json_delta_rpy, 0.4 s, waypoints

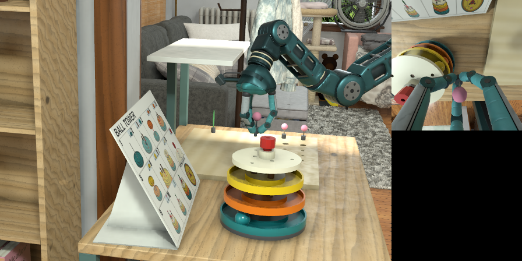R 551 322 208, -3 -1 -100, -50 -87 2, 9, tips 0 -9 152, 13 7 152, -13 8 153. Base. Camera 431 1729 585, 18 -95 -27, -98 -20 3

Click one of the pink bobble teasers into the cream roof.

{"arm": {"position": {"x": -9.6, "y": 57.0, "z": -4.3}, "rotation": {"roll": 0.4, "pitch": -1.3, "yaw": 6.7}, "grip": 0.00, "thumb": {"thumb_x": -1.0, "thumb_y": 9.5, "thumb_z": -4.5}, "index": {"index_x": -21.0, "index_y": -6.0, "index_z": -11.0}, "middle": {"middle_x": 23.0, "middle_y": -10.5, "middle_z": -13.5}}}
